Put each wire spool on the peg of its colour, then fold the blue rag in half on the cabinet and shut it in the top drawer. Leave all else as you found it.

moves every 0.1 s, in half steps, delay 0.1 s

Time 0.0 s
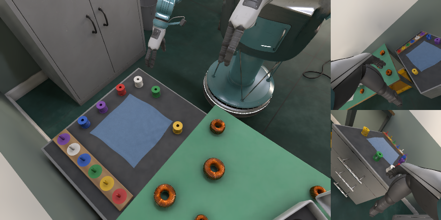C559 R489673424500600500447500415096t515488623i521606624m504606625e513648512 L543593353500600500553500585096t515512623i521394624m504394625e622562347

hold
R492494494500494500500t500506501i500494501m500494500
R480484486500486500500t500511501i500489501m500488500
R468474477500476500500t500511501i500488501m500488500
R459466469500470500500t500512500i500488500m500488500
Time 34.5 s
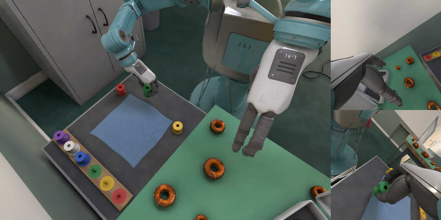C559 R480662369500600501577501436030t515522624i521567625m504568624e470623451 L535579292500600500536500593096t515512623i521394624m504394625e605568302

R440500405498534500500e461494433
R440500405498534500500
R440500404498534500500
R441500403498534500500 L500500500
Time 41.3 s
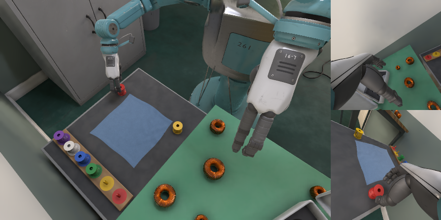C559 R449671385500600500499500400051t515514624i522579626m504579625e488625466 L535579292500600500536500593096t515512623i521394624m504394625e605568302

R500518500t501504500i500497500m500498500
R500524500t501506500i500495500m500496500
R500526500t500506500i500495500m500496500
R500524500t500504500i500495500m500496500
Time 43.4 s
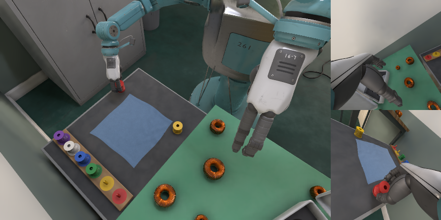C559 R449671385500600500499500400030t515521624i521567626m504565625e488626466 L535579292500600500536500593096t515512623i521394624m504394625e605568302

R507462420t501519496i500487496m500493498
R508482399
R509494393
R510498388
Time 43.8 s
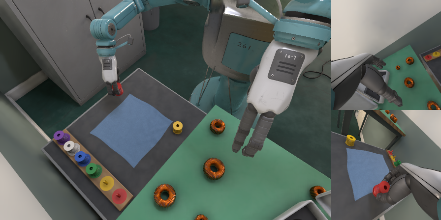C559 R450662370500600500499500400030t515521624i522566625m504565625e476623459 L535579292500600500536500593096t515512623i521394624m504394625e605568302

R510498390
R508498397
R508500405
R507500410e470504417
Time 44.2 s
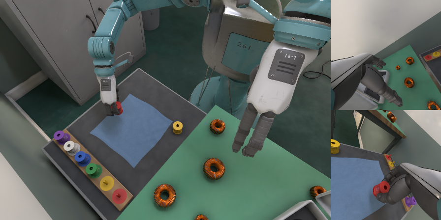C559 R452662347500600501499501400030t515521624i522566625m504565626e461616442 L535579292500600500536500593096t515512623i521394624m504394625e605568302

R505500410e495546411
R508500405e507562402
R510498397
R510498390
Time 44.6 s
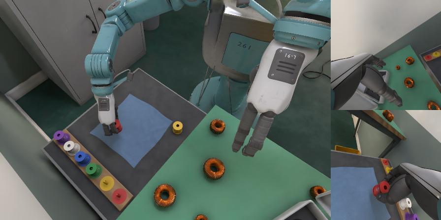C559 R453662328500600500499500400030t515521624i522566625m504565626e458622423 L535579292500600500536500593096t515512623i521394624m504394625e605568302

R510496388
R510496390
R510496390
R510498390
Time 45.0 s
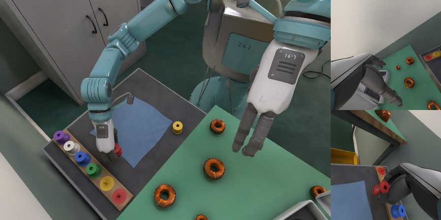C559 R456662305500600500499500400030t515521624i522566625m504565626e462628399 L535578292500600500536500593096t515512623i521394624m504394625e605568302

R509498393
R508500399
R507504418
R505510443
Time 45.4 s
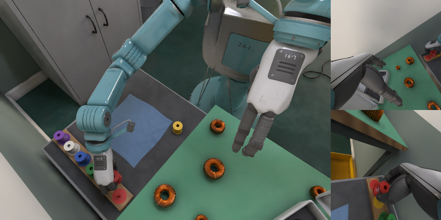C559 R458661283500600501499501400030t515521624i522566625m504565626e470625376 L535579292500600500536500593096t515512623i521394624m504394625e605568302

R501516469
R499520488
hold
R500506500
